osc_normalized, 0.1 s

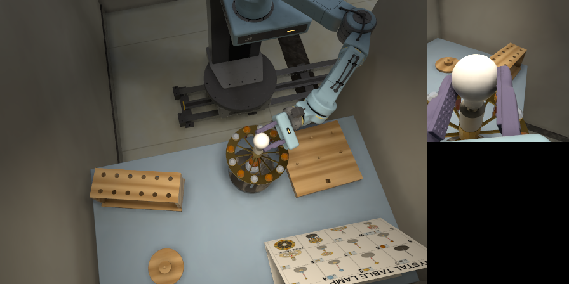R 683 -160 1092, 25 -97 4, -89 -21 41, 41. Base. Camera 996 -347 1947, -35 6 -94, 21 98 -2

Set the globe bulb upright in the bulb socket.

[0.000, 0.002, -0.003, 0.000, 0.000, 0.000, 0.03, 0.000, 0.000, 0.000]
